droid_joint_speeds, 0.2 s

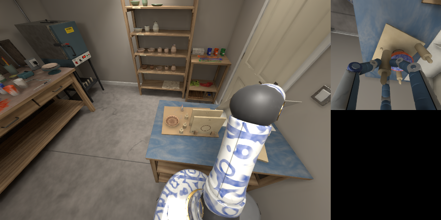R joints -3 25 -46 108 8 45 -23, 409 -306 152, -1 -26 -97, 93 -35 8, 22, tips 0 -20 146, 16 9 146, -17 10 146. Torso joints 553. Base. Camera 20 161 720, 70 9 -71, 12 -99 0

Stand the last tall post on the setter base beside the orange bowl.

[0.54, 0.17, 0.29, 0.17, 0.17, -0.50, -0.68, 0.95, 0.000, 0.000, 0.000, 0.000, 0.000, 0.000, 0.000, 0.000, 0.000, 0.000, 0.000, 0.000, 0.00]
